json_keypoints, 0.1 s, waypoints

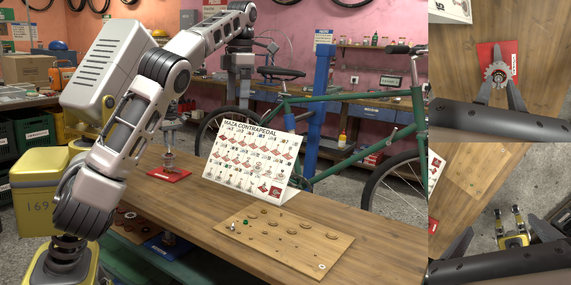R 403 26 497, 0 0 -100, 0 -100 0, 110. L 291 703 162, 0 0 -100, -90 -44 0, 29. Base. Camera 153 -822 661, 21 93 -31, 98 -21 3
{"right": {"points": [403.1, 25.9, 617.4, 403.3, 90.9, 497.4, 403.2, -39.1, 497.3]}, "left": {"points": [290.8, 703.5, 281.9, 269.0, 692.5, 162.0, 312.5, 714.2, 161.9]}, "base": [0.0, 0.0, 0.000]}

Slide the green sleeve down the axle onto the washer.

{"right": {"points": [403.3, 25.6, 617.3, 403.4, 90.8, 497.4, 403.4, -39.2, 497.3]}, "left": {"points": [298.9, 684.6, 297.5, 277.2, 674.2, 177.5, 321.0, 695.2, 177.6]}, "base": [0.0, 0.0, 0.001]}
